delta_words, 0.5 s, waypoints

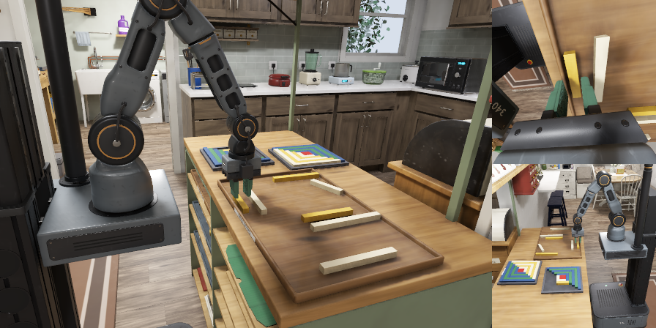R -8 380 804, -1 100 1, 93 0 37, 26. Base. Camera 435, 1 35 94, 100 -2 0

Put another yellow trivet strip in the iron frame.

R down 23 away 1 cw 2 B500500500
